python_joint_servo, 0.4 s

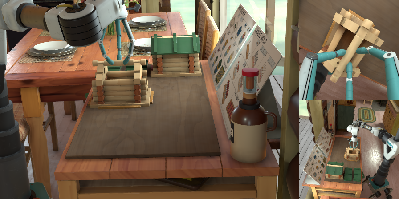R joints 86 68 -68 119 -86 105 -14, 405 -269 155, 0 0 -100, -43 -90 0, 31, tips 0 -16 201, 21 13 200, -21 13 200. Torso joints 314. Base. Camera -116 -1828 620, 35 87 -35, 92 -39 -4
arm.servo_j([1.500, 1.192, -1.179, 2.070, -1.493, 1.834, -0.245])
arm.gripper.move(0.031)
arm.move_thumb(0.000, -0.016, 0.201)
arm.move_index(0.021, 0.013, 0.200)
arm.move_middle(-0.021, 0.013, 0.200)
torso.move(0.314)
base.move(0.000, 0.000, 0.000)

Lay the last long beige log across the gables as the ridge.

arm.servo_j([1.497, 1.192, -1.180, 2.069, -1.497, 1.830, -0.247])
arm.gripper.move(0.029)
arm.move_thumb(0.000, -0.017, 0.201)
arm.move_index(0.021, 0.013, 0.201)
arm.move_middle(-0.020, 0.013, 0.200)
